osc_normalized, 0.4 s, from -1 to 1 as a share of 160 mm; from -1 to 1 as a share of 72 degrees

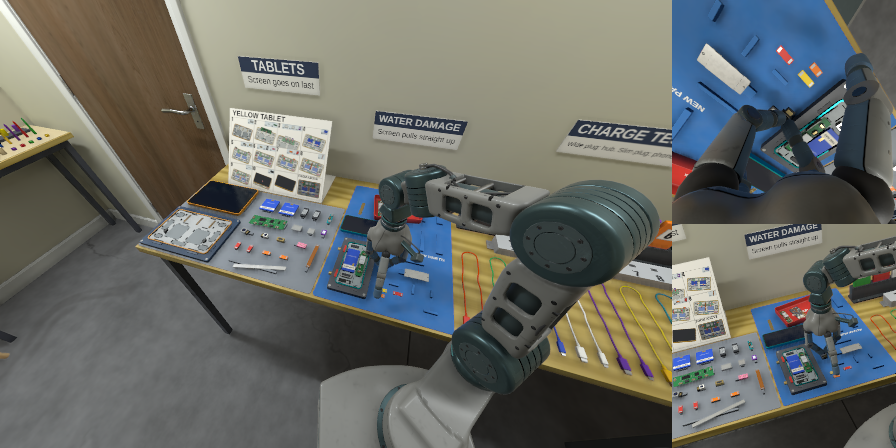R 428 13 52, 0 0 -100, 31 95 0, 0, tips 0 -10 157, 103 0 153, 0 8 157, -106 0 153. Base. Camera 20 161 632, 70 -2 -72, -3 -100 0

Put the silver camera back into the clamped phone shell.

[0.385, 0.181, 0.056, 0.000, -0.002, -0.004, 1.00, 0.000, 0.000, 0.000, -0.017, 0.000, 0.008, 0.000, 0.000, 0.000, -0.023, 0.000, -0.015, 0.000, 0.000, 0.000]
